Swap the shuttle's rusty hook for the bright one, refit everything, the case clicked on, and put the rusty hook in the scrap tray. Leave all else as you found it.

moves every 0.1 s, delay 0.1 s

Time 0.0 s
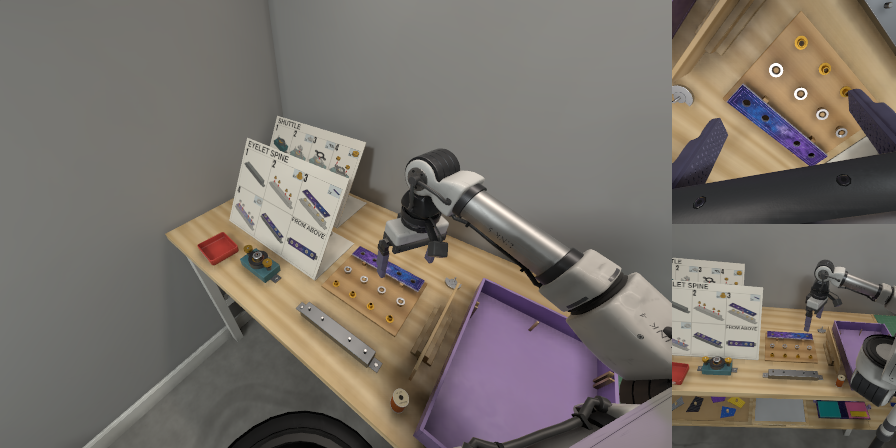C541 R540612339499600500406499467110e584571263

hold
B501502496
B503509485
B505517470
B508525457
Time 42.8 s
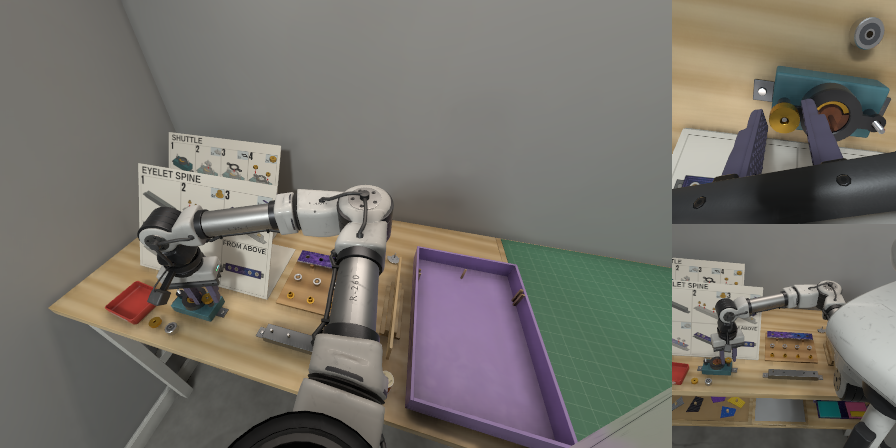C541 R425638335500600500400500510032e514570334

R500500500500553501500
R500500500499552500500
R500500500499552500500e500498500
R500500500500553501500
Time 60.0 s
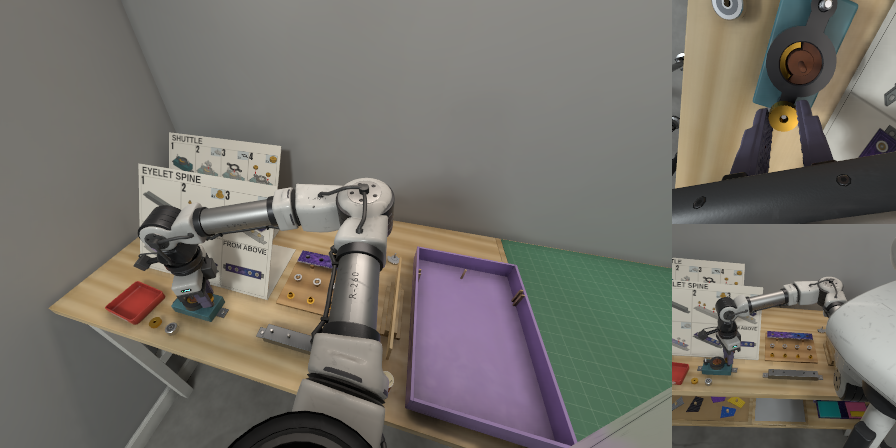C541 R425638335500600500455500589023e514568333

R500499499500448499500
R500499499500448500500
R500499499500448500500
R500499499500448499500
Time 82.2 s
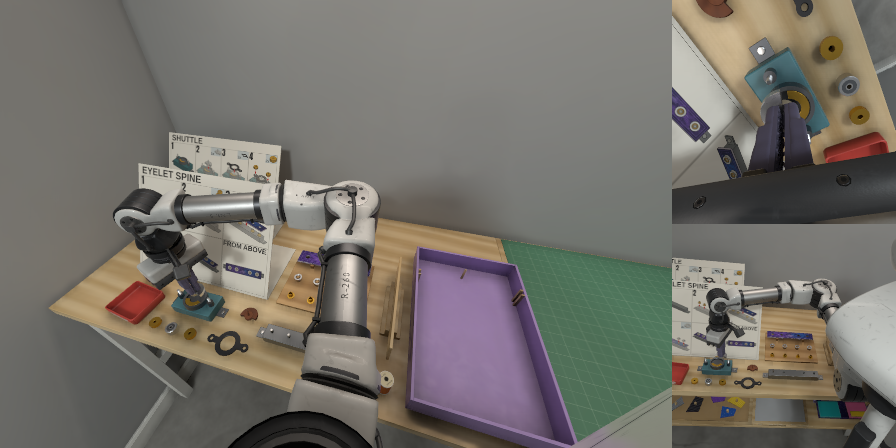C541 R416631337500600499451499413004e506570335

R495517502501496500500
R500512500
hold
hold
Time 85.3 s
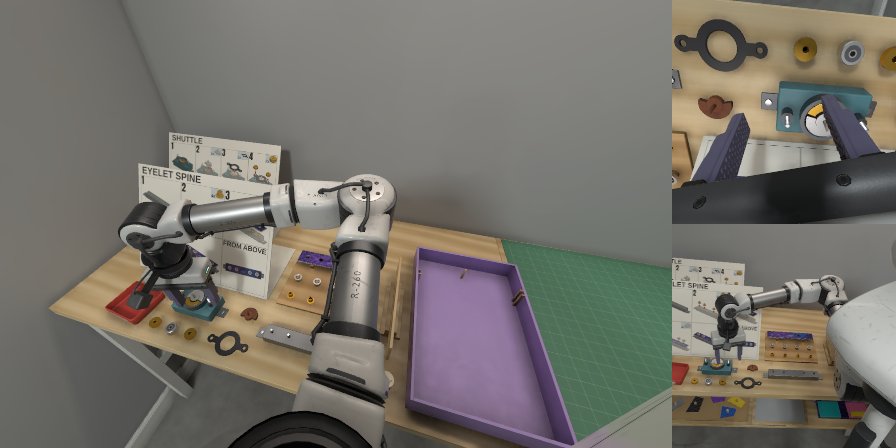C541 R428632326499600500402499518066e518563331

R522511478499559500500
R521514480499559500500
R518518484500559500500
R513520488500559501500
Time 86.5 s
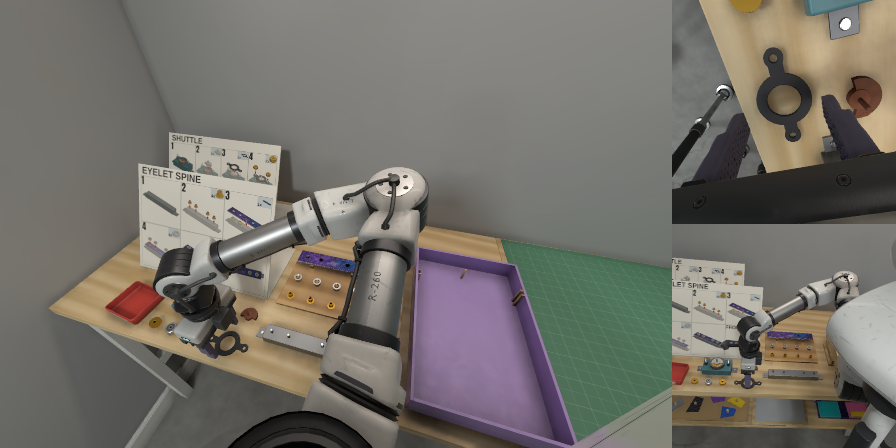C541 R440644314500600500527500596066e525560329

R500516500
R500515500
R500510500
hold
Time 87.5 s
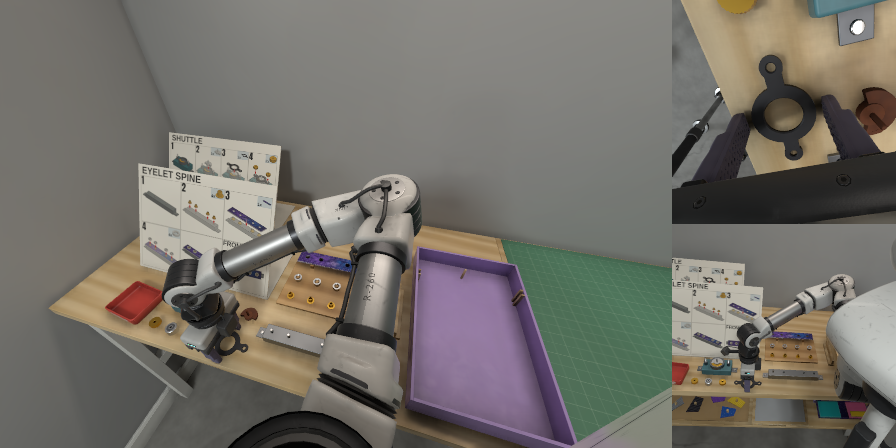C541 R440650314500600500528500596059e524564330

R500500500500500500460
R500500500500500500490
R500500500500500500490
R500500500500500500490
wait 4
R500490500
R499480500
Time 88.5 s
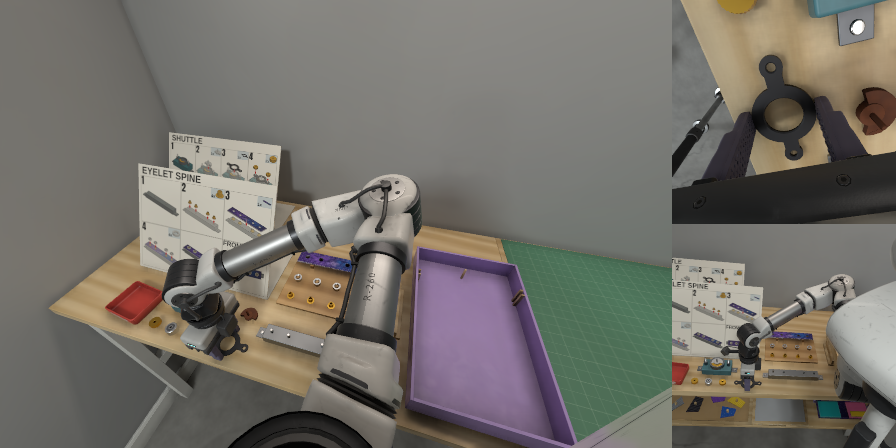C541 R440649314500600500528500596055e524563330

R495471503
R490467509
R482469517
R474475524
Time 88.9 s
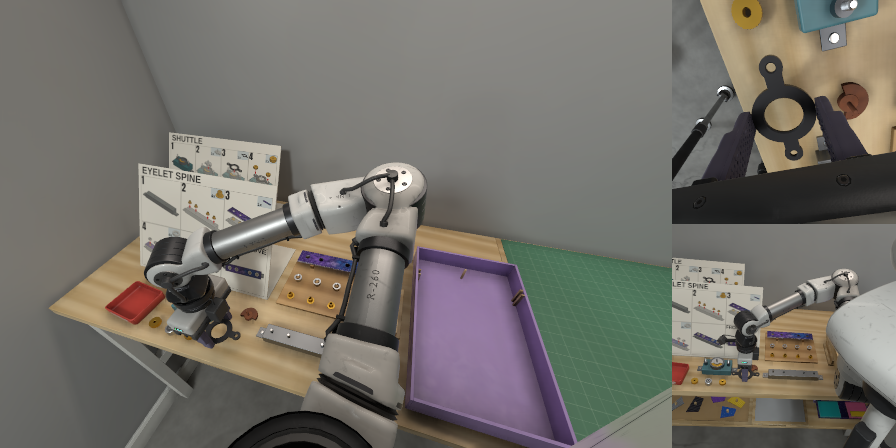C541 R436636318500600500528500596055e522557329

R469483529
R467490531
R467496530500500501500
R469501529
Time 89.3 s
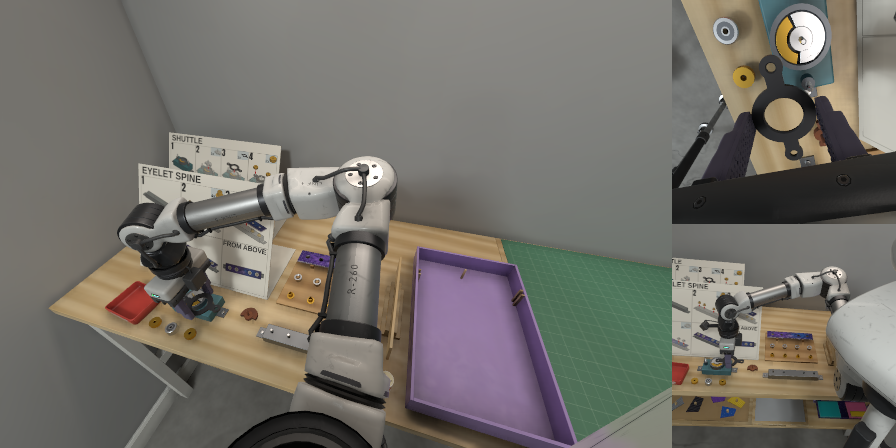C541 R422631331500600499527501596055e510558332

R477507522
R485510514501499500500
R493507507
hold
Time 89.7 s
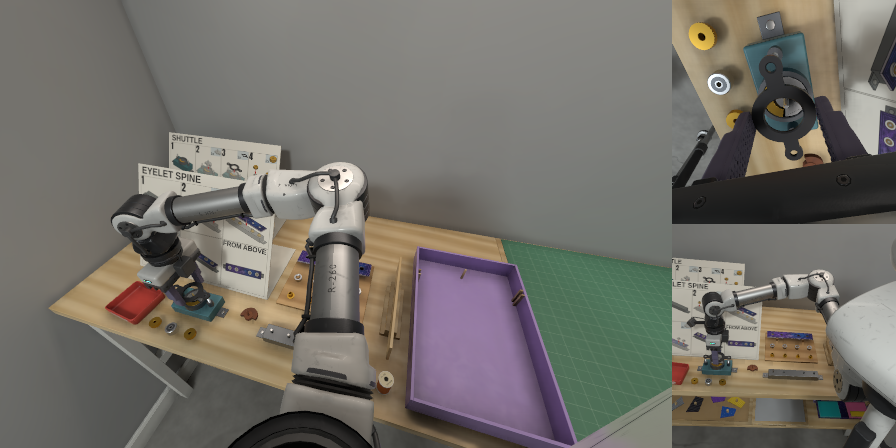C541 R415634338500600500527500596055e503561333

hold
hold
hold
R500502500
R500504500
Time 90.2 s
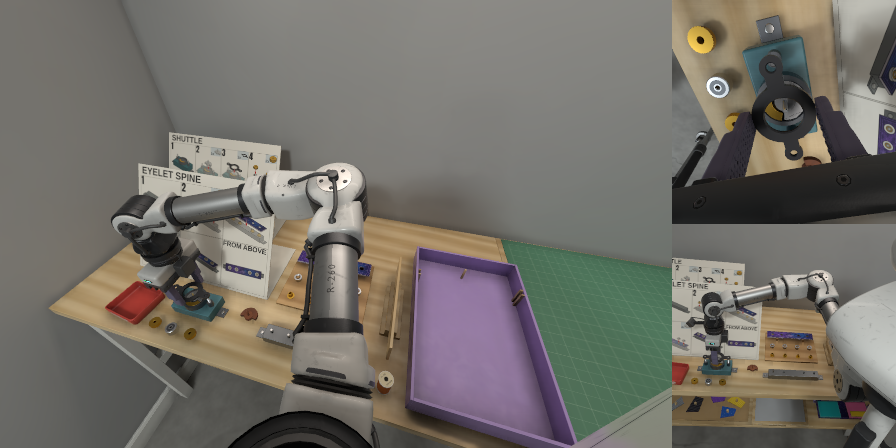C541 R415634338500600500527500596055e503561333

R500505500
R500505500
R500506500
R500506500
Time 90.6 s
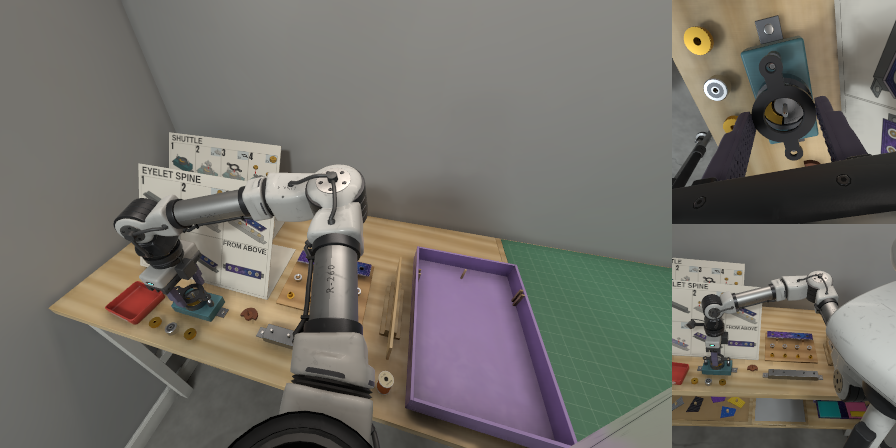C541 R415637338500600500527500596055e503562334

R500506500
R500505500
R500505500
R500505500
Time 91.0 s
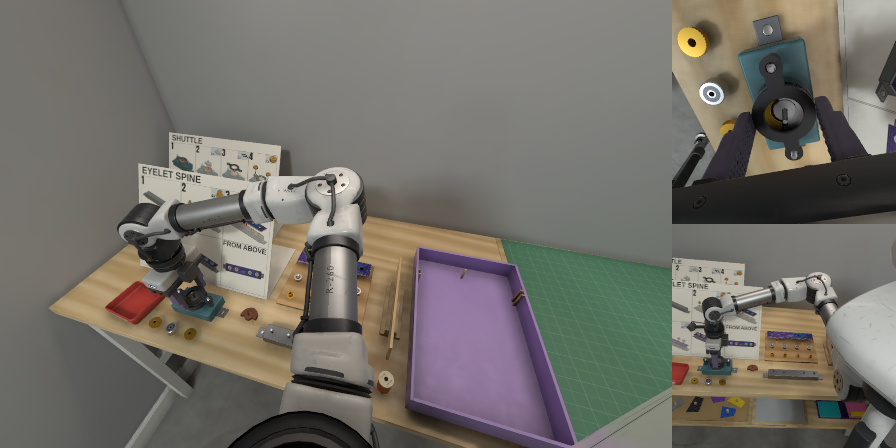C541 R415639338500600500527500596055e503563334

R500504500
R500502500500500500511
hold
hold
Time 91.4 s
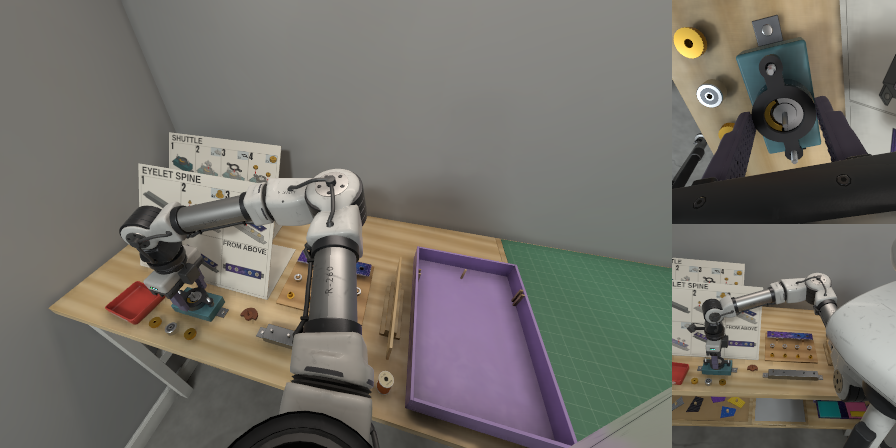C541 R415640338500600500527500596057e502564334

hold
hold
hold
R500489500
R500477500500497500468
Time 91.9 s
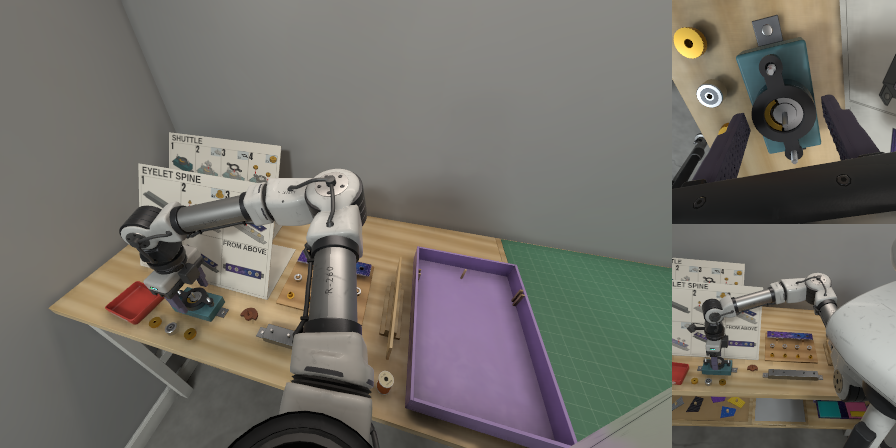C541 R415639338500600500527500596066e503563334

R501471498500477500500
R501471496500454500500
R501471490500443500500
R502472484500442499500
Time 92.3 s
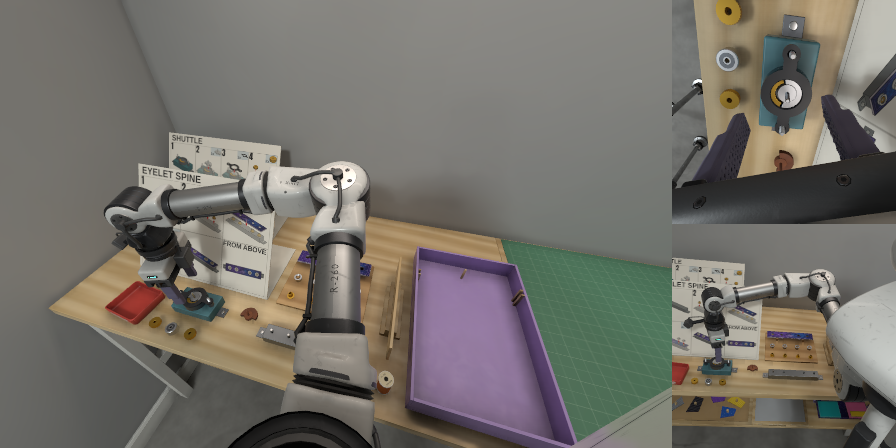C541 R415626336499600500471500596066e505560333

R503481478500442499500
R503494474500441499500
R503510474500441499500
R503521477500441499500
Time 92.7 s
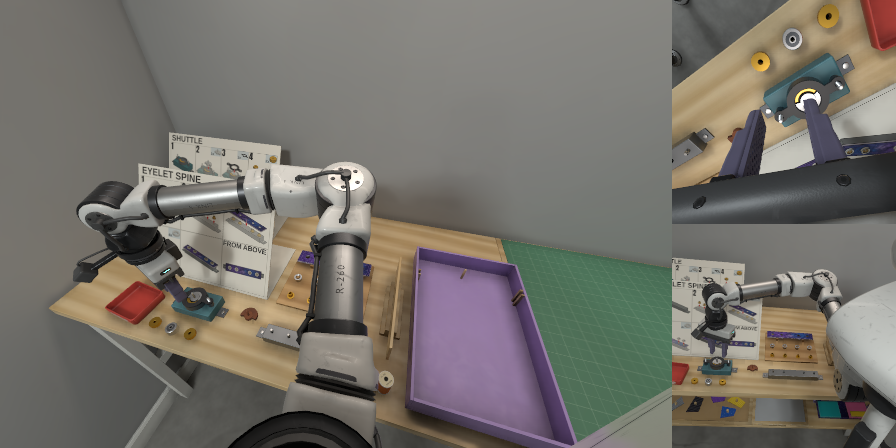C541 R416623326500600500408500539034e506562333

R503530482500441499500
R502534487500442499500
R501534491500442499500
R500531495499441500500
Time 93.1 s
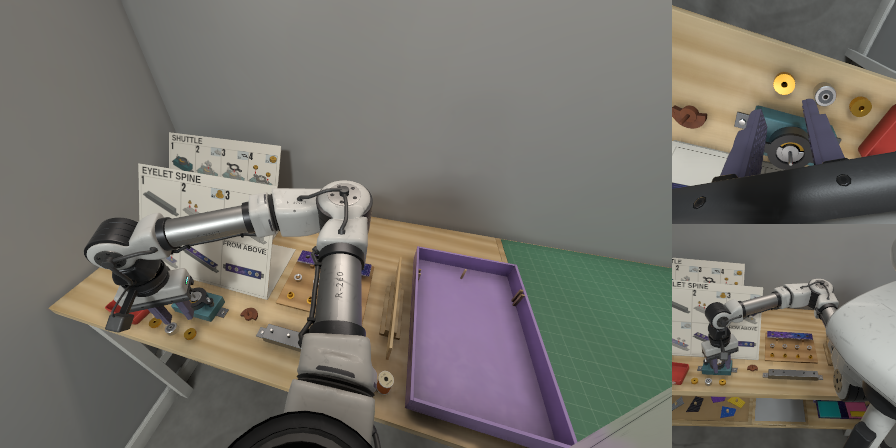C541 R417636320500600500411500455034e505572335

R500524498499441500500
R500517499500446499500
R500508500501466500500
R500502500
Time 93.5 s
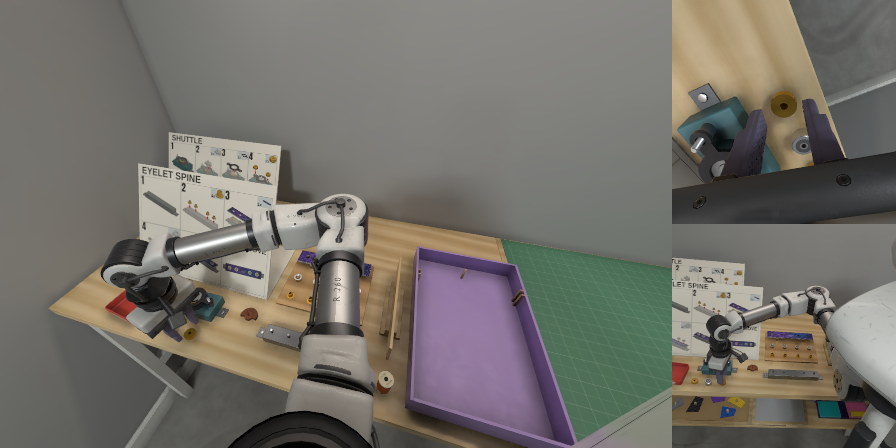C541 R417644319500600500464500407034e505577336

R500500500500498500500
R500500500
hold
R500501500
R500505500
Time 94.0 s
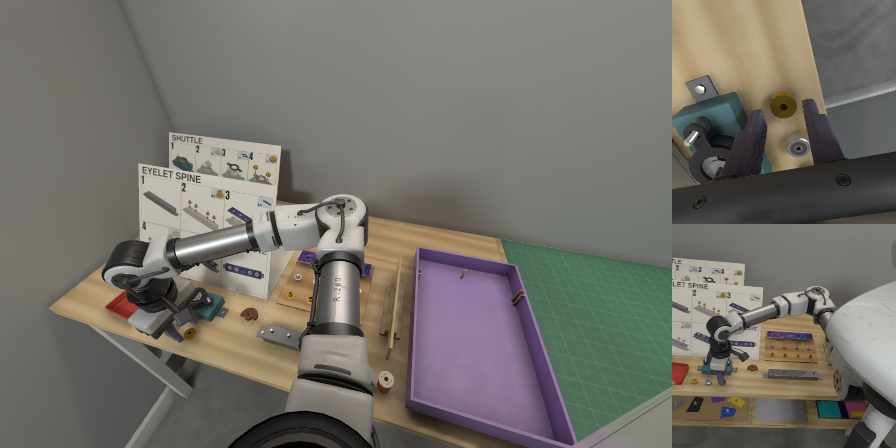C541 R417644319500600500465500406034e505577336

R500511501
R500514501
R500514500
R500509500
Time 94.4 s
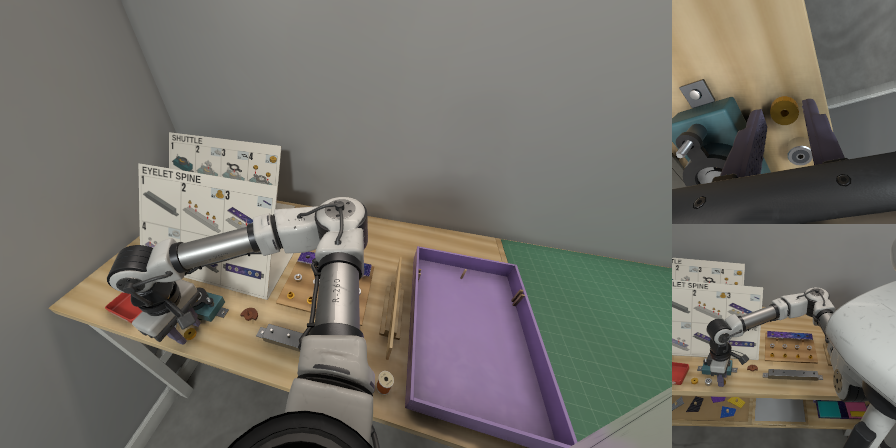C541 R417649319500600500465500406034e505580336

R500504501
hold
R500500500
R500500500500500500466
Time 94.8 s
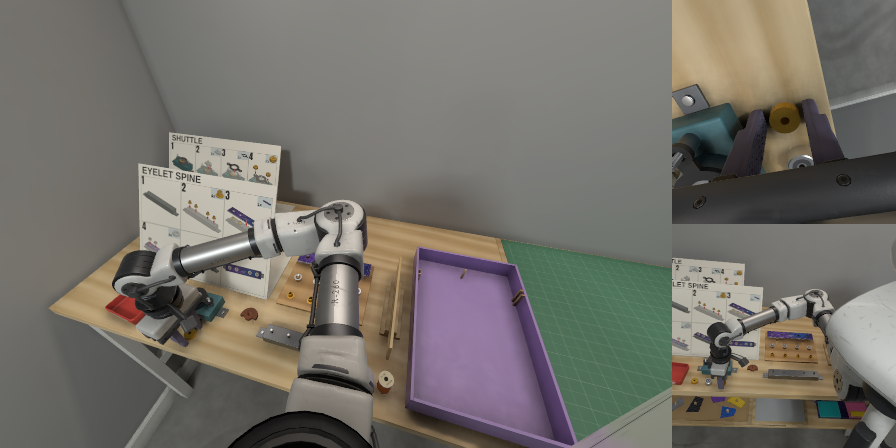C541 R417650319500600500465500406034e505580336

hold
hold
hold
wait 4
R500490499
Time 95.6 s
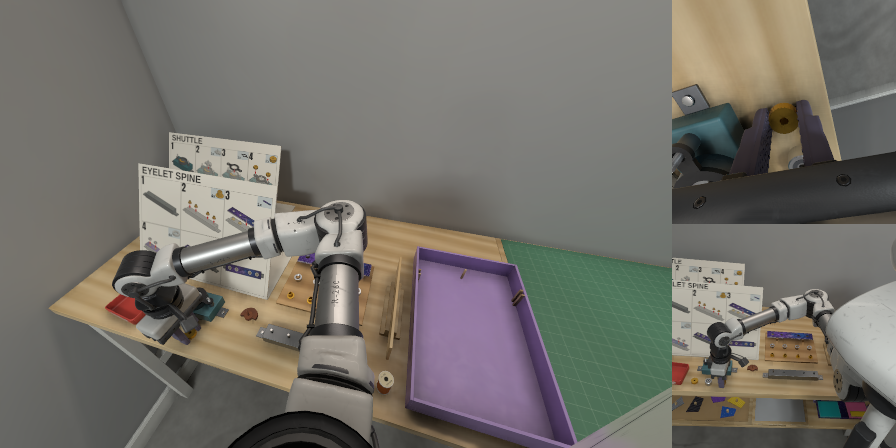C541 R417650319500600500465500406024e505580336

R500478500
R502467504e505488499
R505461510
R511464523
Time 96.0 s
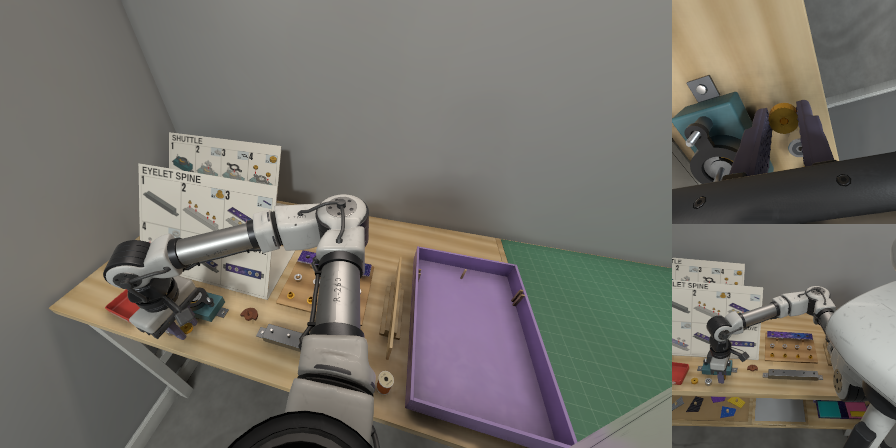C541 R418640320499600500465500406024e507575335

R516473533500499500500
R516492533
R513508526500499499500
R507511515
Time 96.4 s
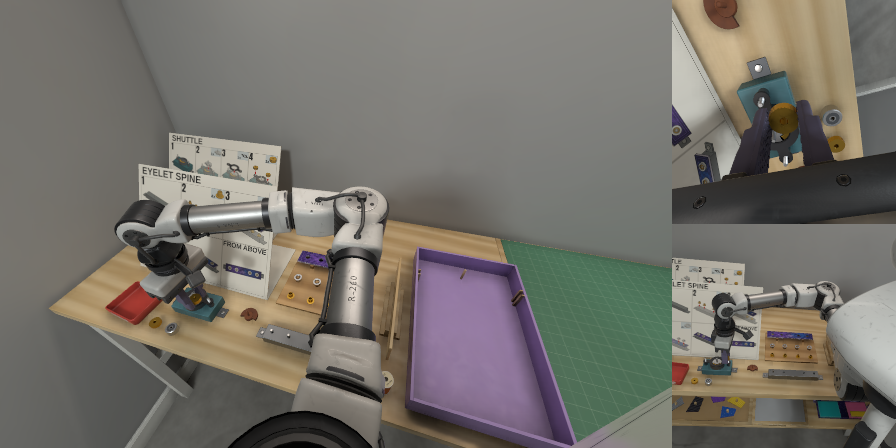C541 R424632333500600500466499406024e514573334

R502507505
hold
hold
hold
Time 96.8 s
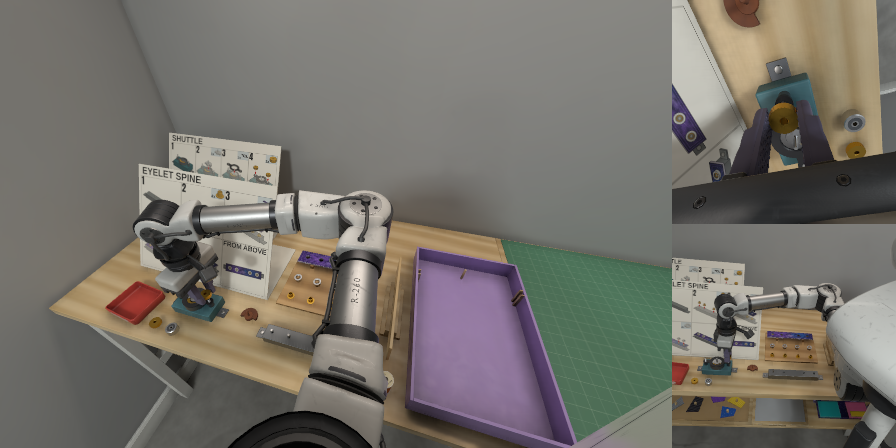C541 R425635335500600500467500406024e514574334

hold
R500502500
R501504500
R501505500
R500506500
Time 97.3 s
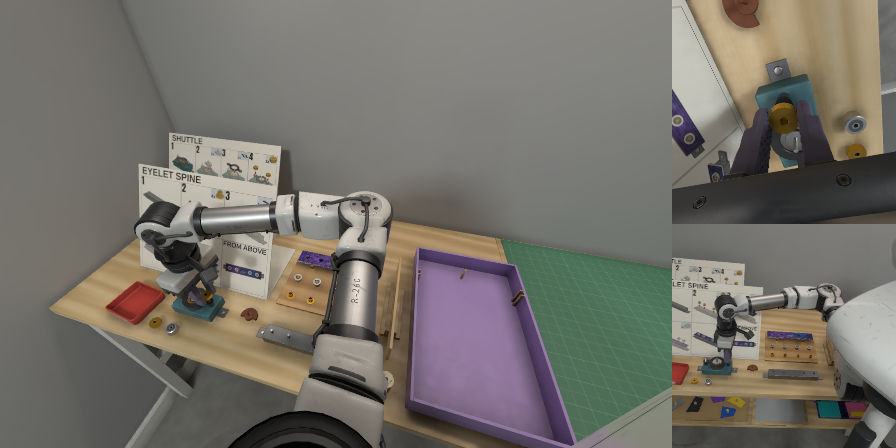C541 R425636335500600500467500406024e515575334

R500506500
R500506500
hold
R500501500
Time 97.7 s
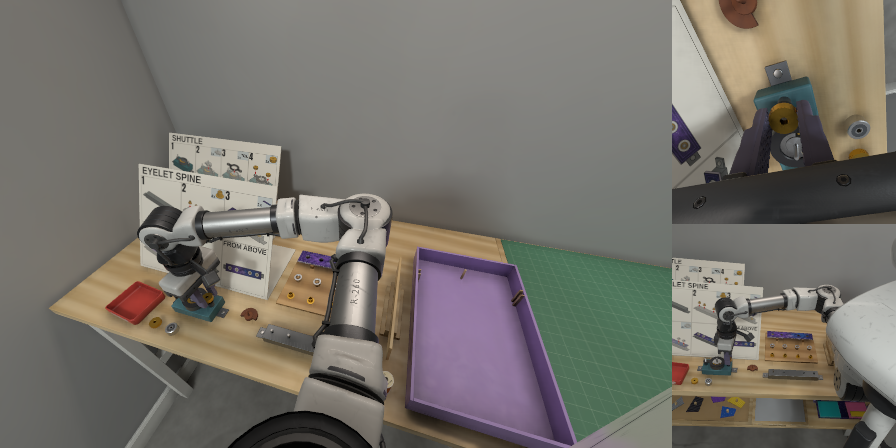C541 R425639335500600500467500406024e514576334

hold
hold
R500500500500523501500
R500500500500546501500
R500500500500555500500
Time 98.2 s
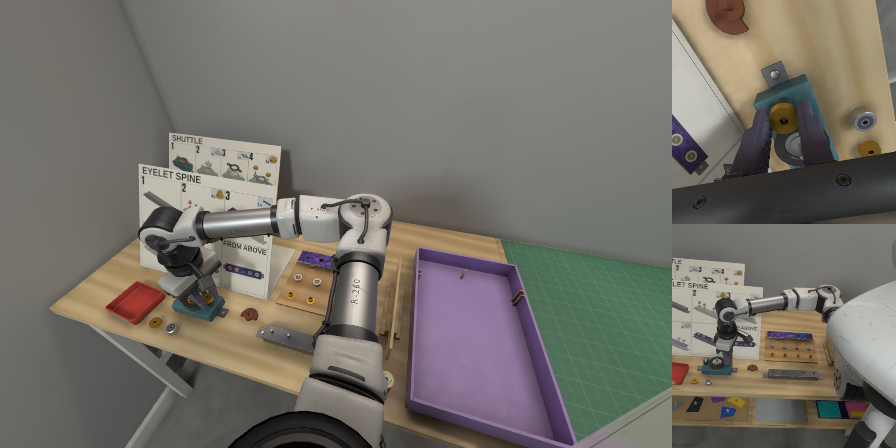C541 R425639335500600500438500422024e515575334

R500500500500556500500
R500500500500556501500
R500500500500556501500
R500500500500556501500
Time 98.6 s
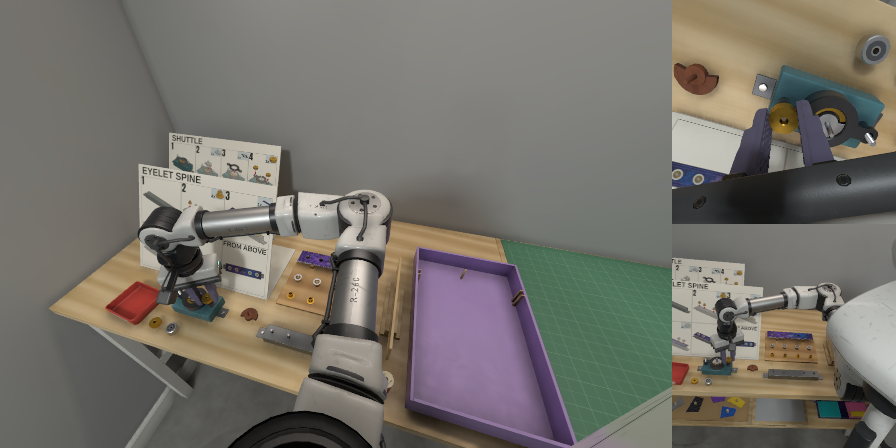C541 R425639335500600500400500493024e514573334

R500500500500556501500e500500500
R500500500500556501500
R500500500500556501500
R500500500501556501500
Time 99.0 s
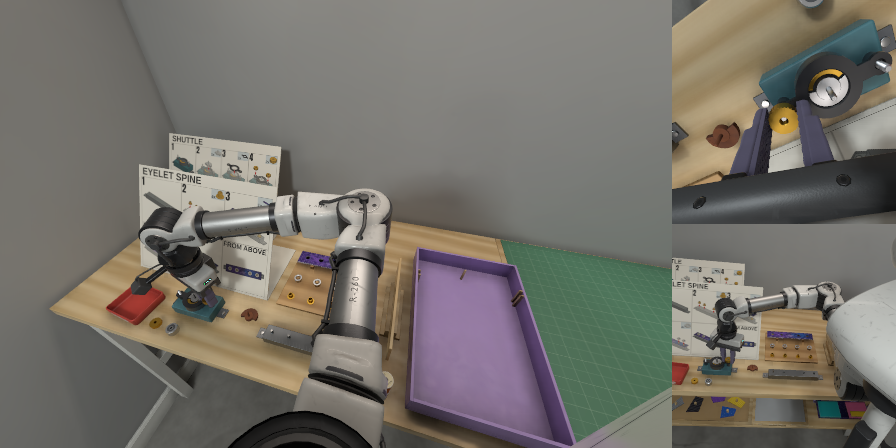C541 R425639335500600499428501569024e514572334

R500500500501556501500
R500500500501556501500
R500500500501557501500
R500500500501557501500
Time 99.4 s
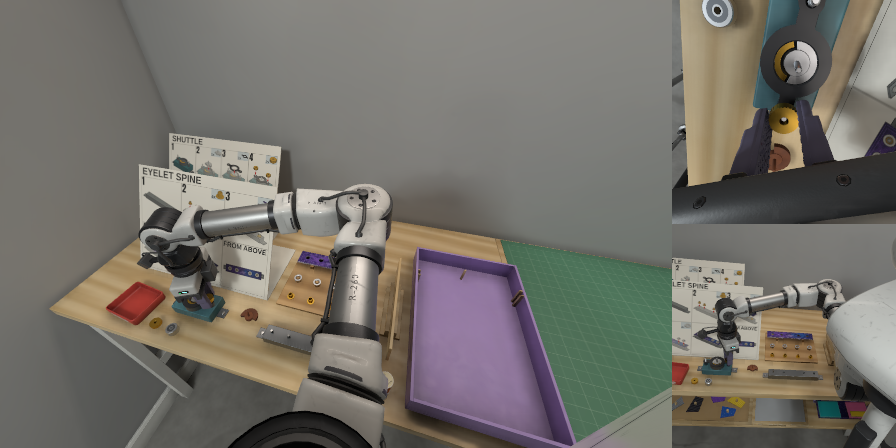C541 R425639335500600499503501600024e514570334

R500500500501556501500
R500500500501556501500
R500500500500556501500
R500500500500556501500
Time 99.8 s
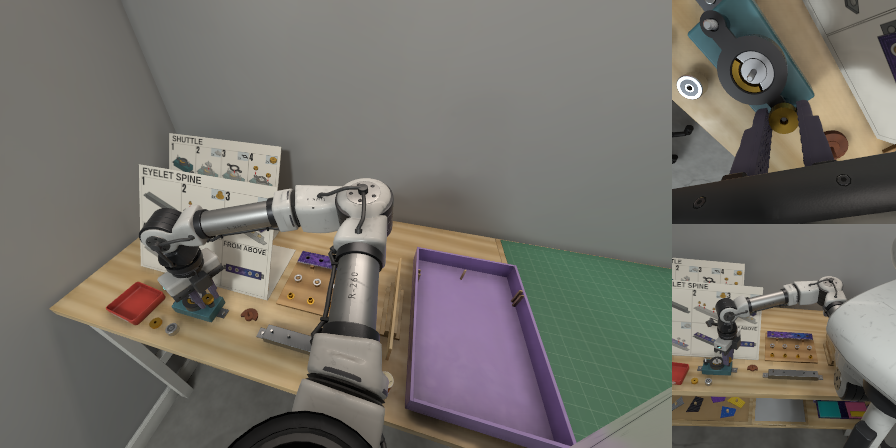C541 R425639335499600500576500565024e514567333

R500500500500556501500
R500500500500556501500
R500500500499556501500
R500500500499556501500
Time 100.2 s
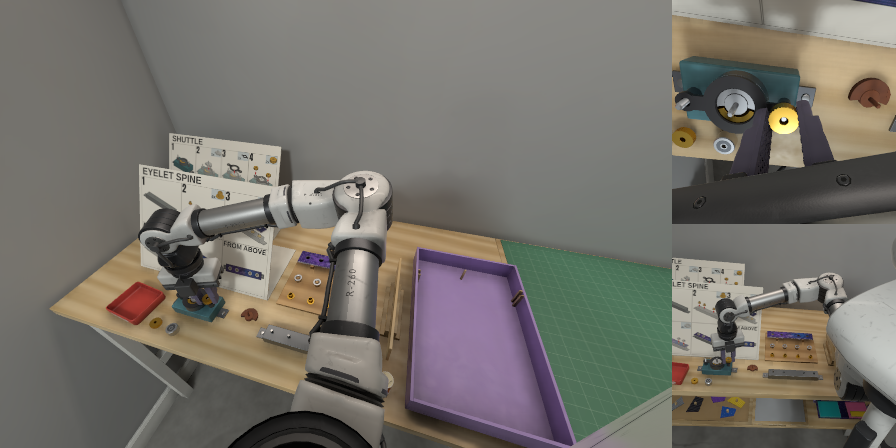C541 R425639335500600500599500487024e513563332

R500500501500556501500
R500500501500556501500
R500500501500553501510
R500500501500534501508
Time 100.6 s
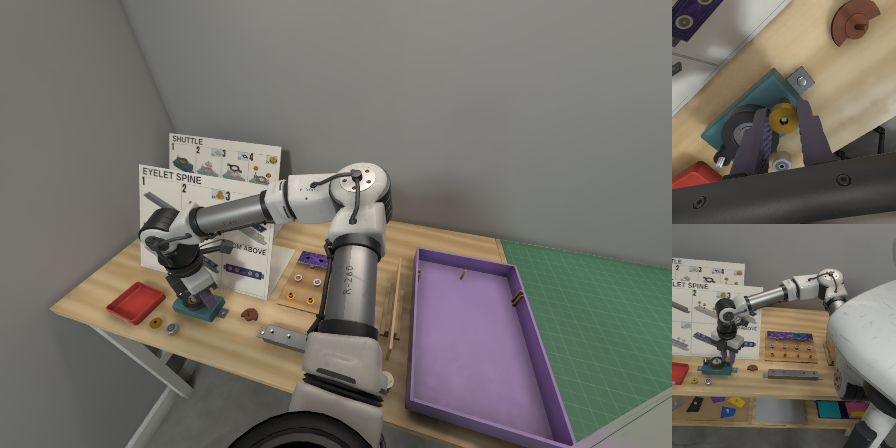C541 R425639335500600500558500419024e512559332

hold
hold
hold
hold
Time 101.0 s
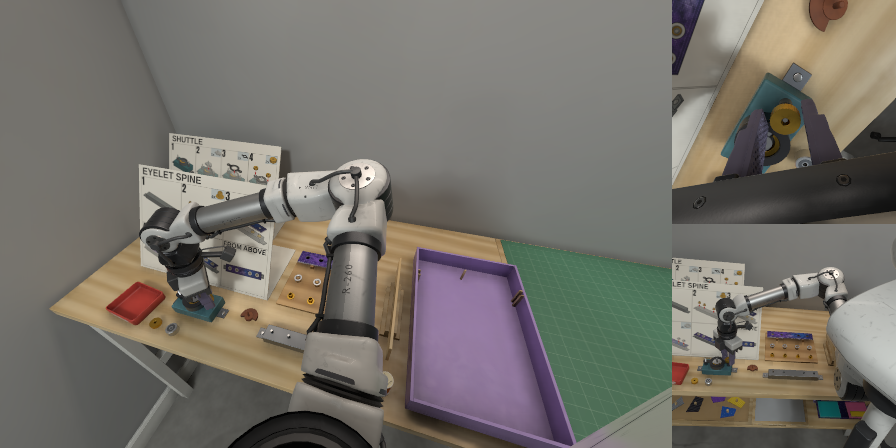C541 R425639335500600500549500413032e512558332

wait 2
R500500499500478500500
R500500499500457499500
R500500500500448499500
R500500500500448500500e502512502
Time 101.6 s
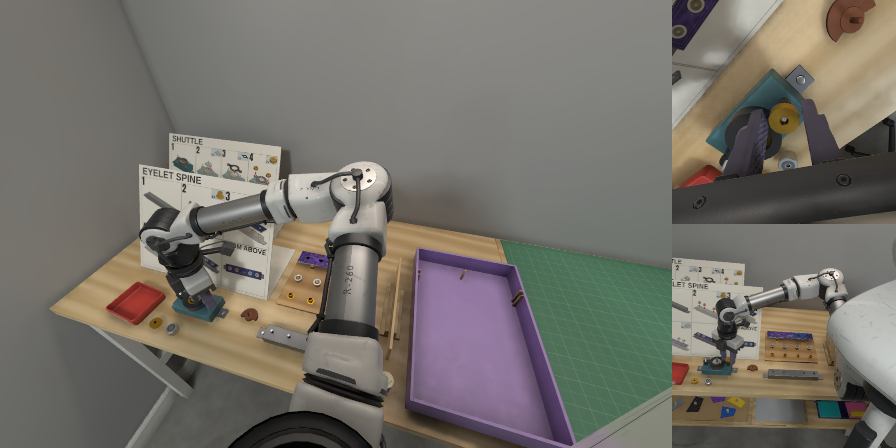C541 R425639335500600500580500440032e512561332

R500500500500448500500
R500500500500447500500
R500500500501447499500
R500500500501447499500
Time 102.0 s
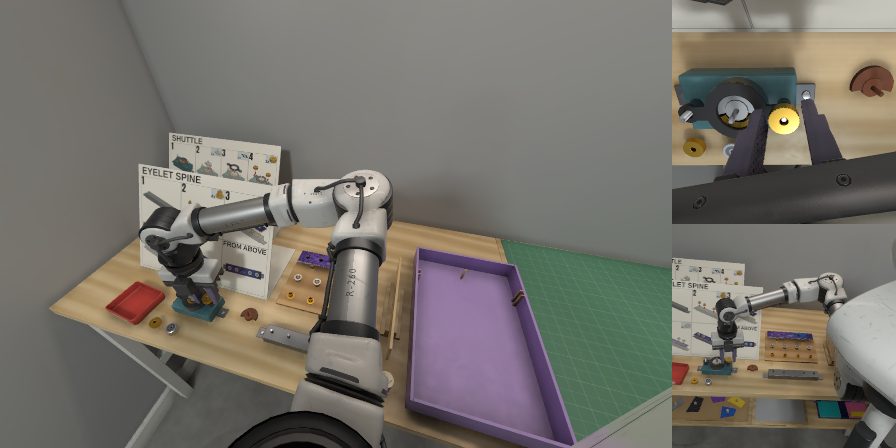C541 R425639335500600500599500514032e513564333

R499500500500447500500
R500500500500448500500
R501500500500448499500
R500500500500447499500
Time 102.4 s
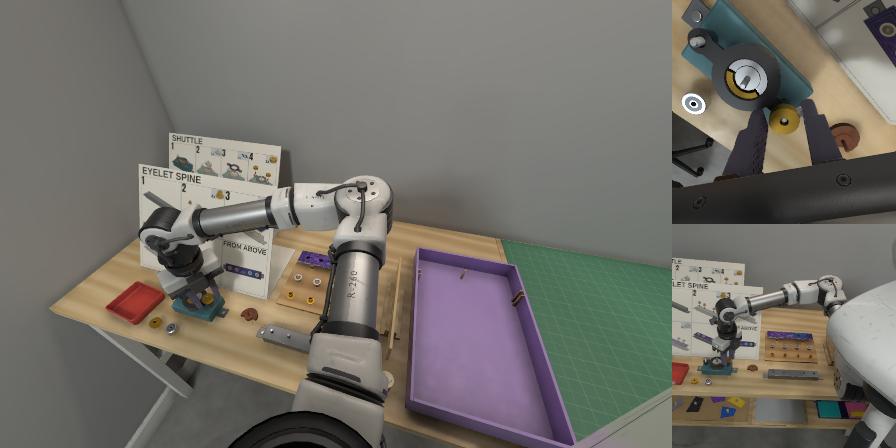C541 R425639335500600500560500580032e514567333

R499500500500447500500e502509501
R500500500500447500500
R501500500500447499500
R500500500500448499500
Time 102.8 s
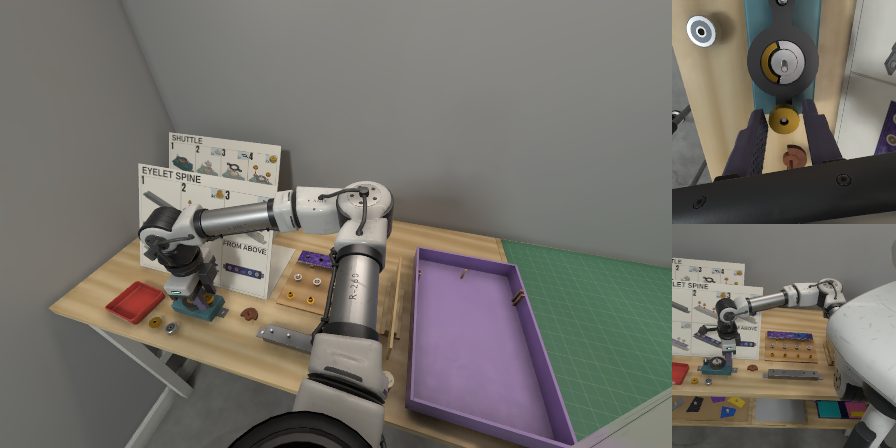C541 R425638335500600500486500599032e514570333

R499500500500448500500
R500500500500447500500
R501500500500447499500
R500500500500447499500
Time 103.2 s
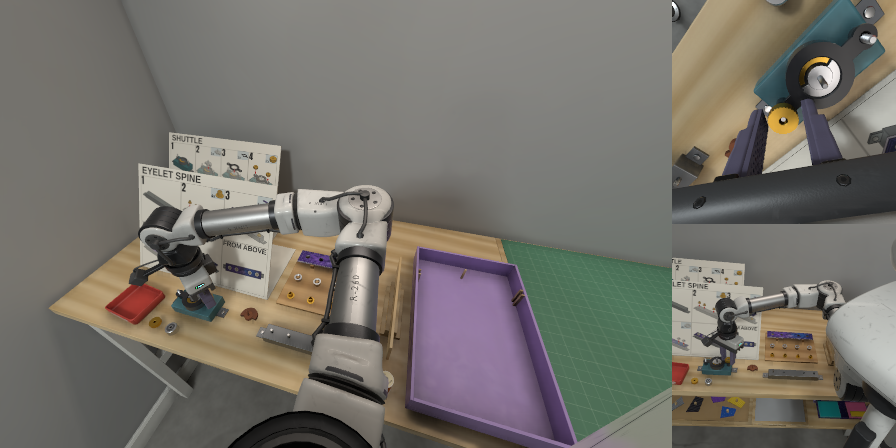C541 R425639335500600500420500560032e514571334

R500500500500447500500
R500500500500448500500
R500500500500448499500
R500500500500451499500e498507501
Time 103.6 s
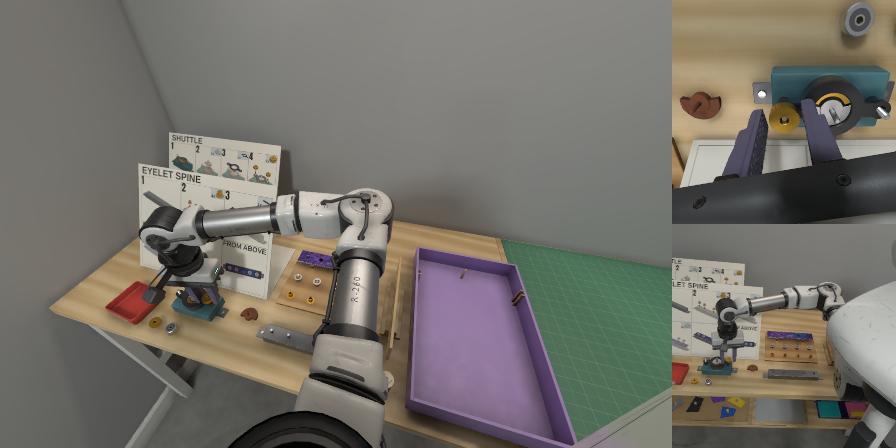C541 R425638335500600500401499486032e515573334

R500500500500469500500
R500500500500489500500
R500500500500498500500
R500500500500500500468
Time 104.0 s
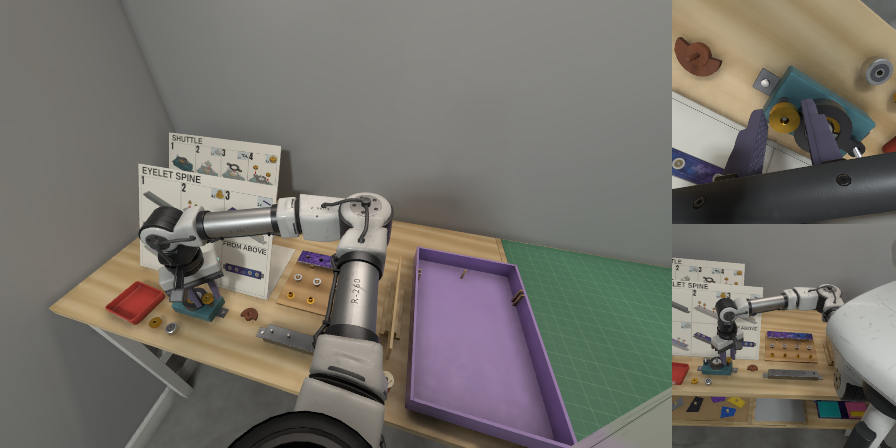C541 R425639335500600500413500451032e515575334

hold
hold
hold
hold
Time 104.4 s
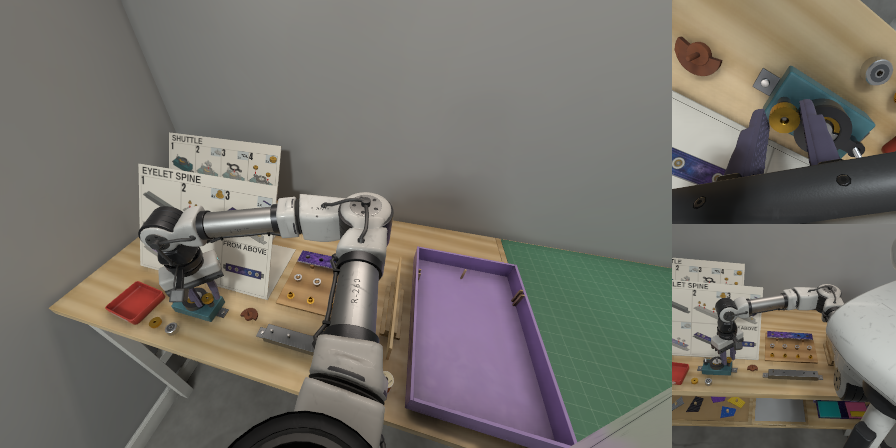C541 R425639335500600500413500451024e515575334

hold
R500500500500503500500
R500500500500522500500
R500500500500542500500
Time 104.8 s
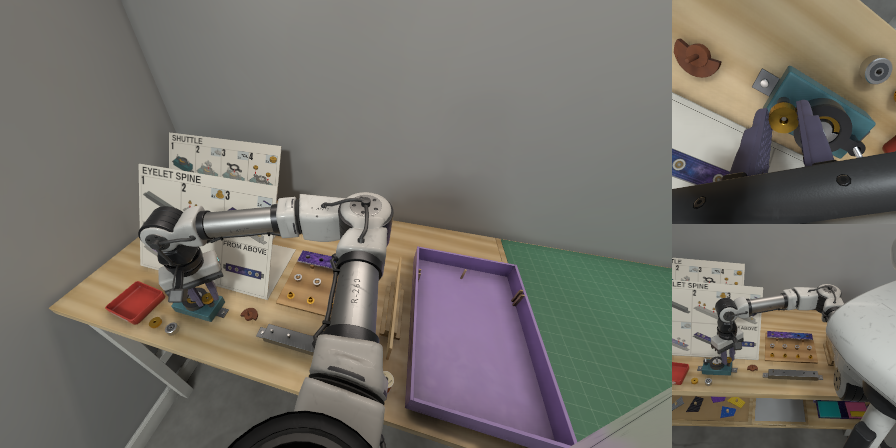C541 R425639335500600500407500463024e515575334

R500500500500551500500
R500500500500552500500
R500500500500552501500
R500500500500553501500
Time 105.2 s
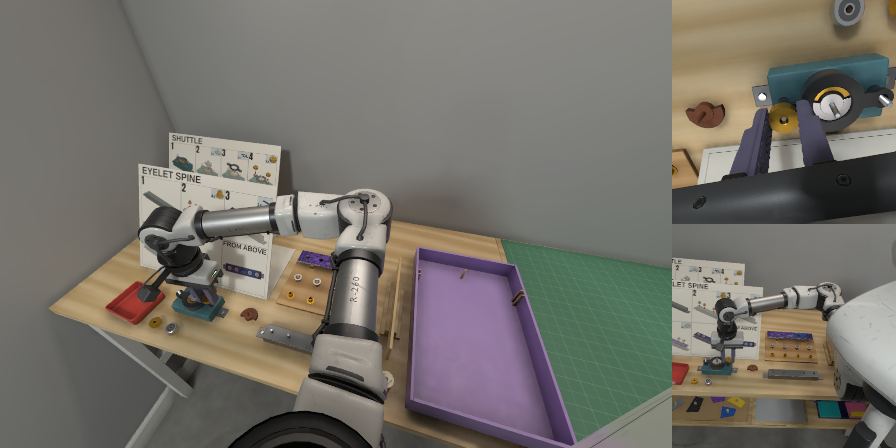C541 R425639335500600500407500538024e514572334

R500500500500553501500
R500500500500553501500
R500500500500553501500
R500499500501552501500
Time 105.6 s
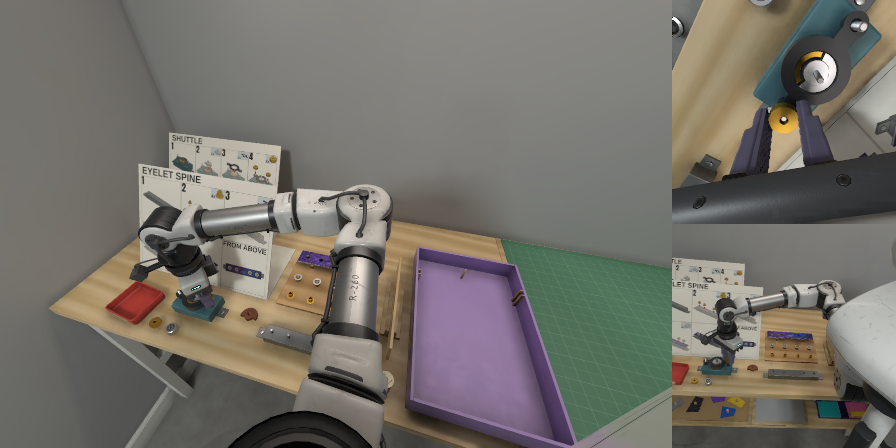C541 R425639335500600499462501592024e514570334

R500499500501552501500
R500499500501553500500e499498500
R500499500500553500500
R500499500500553501500
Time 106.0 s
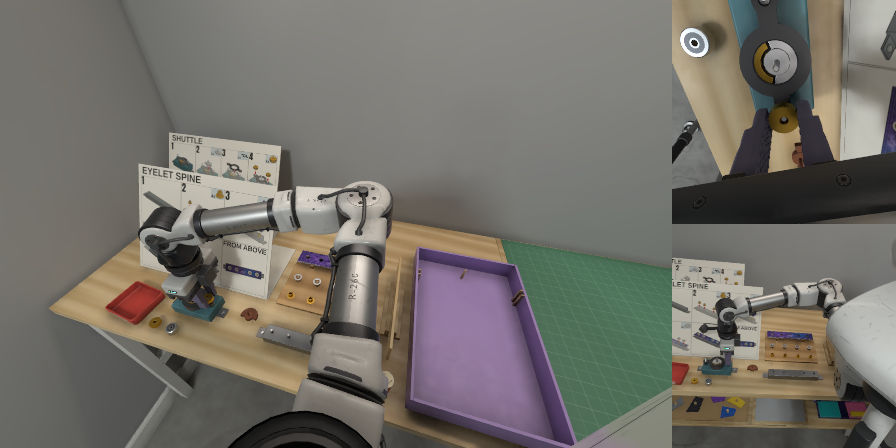C541 R425639335500600499538500593024e514569333

R500499500500553501500
R500499500500553500500
R500499500500553500500
R500499501500552501500
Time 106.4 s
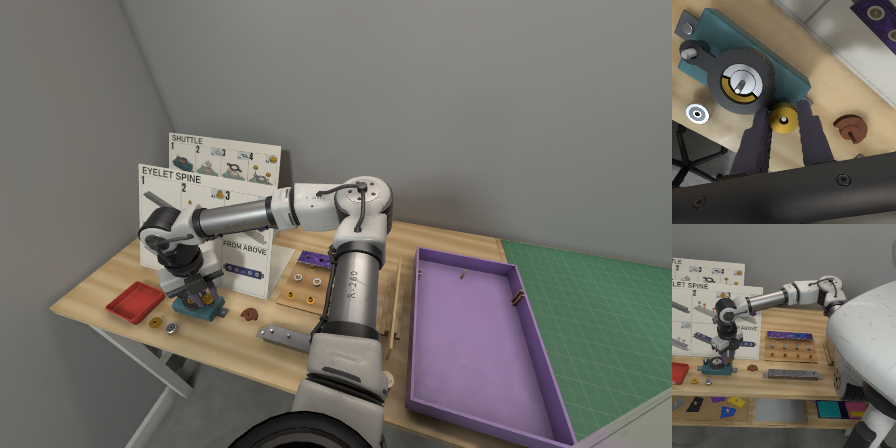C541 R425639335500600500592500538024e514565333

R500499501500552501500
R500499501500553501500
R500499501500553501500
R500499501500553501500
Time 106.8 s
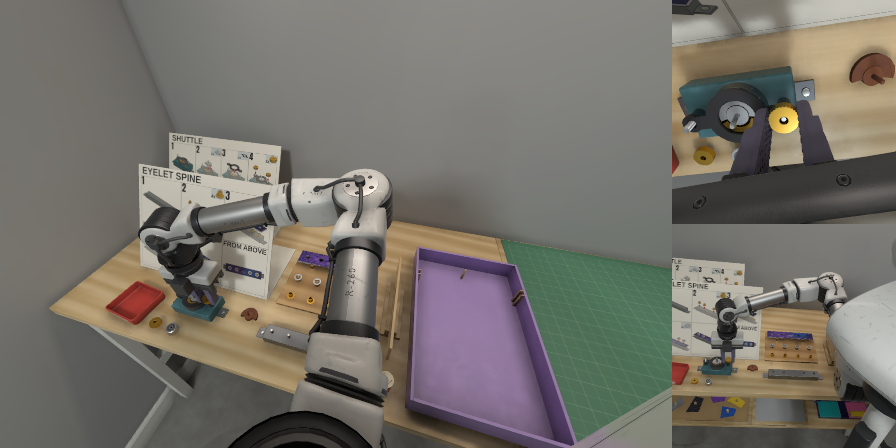C541 R425639335500600499593500462024e513562332

R500499501501553501500
R500499501501549501510
R500499501500531500508
R500499501500512500500
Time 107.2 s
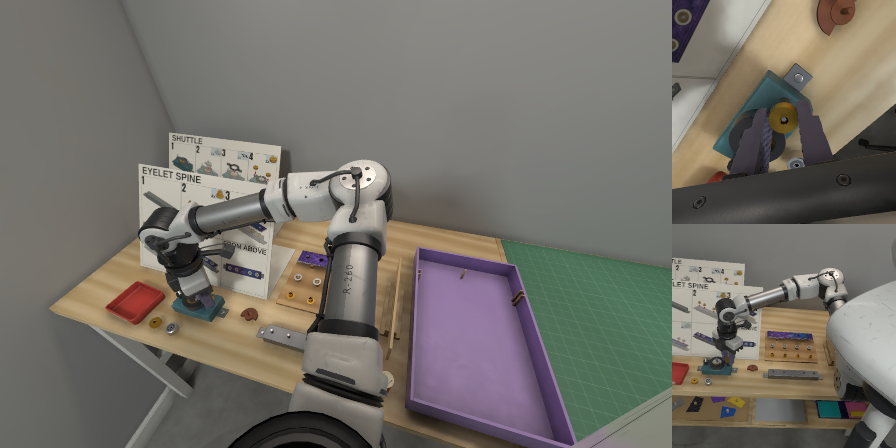C541 R425639335500600499551499414024e512558332

hold
hold
hold
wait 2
R500500499500478500500
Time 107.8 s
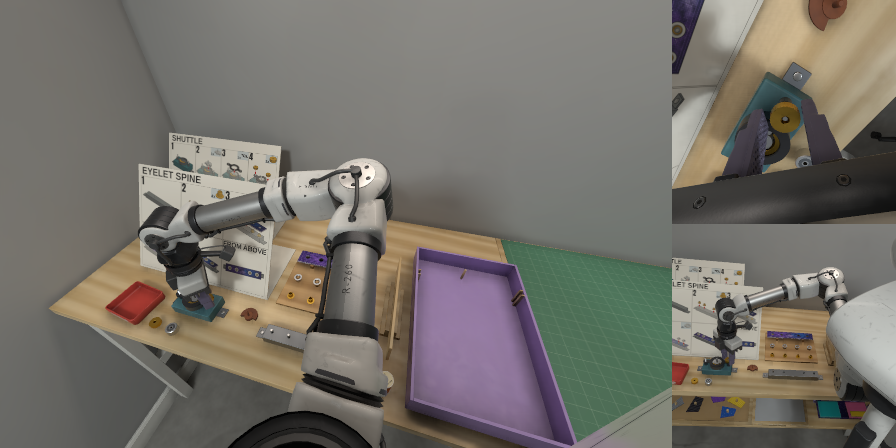C541 R425639335500600500549500413032e512558331

R500500499500456500500
R500501500500448500500
R500501500500447499500e502513503
R500500500500447499500
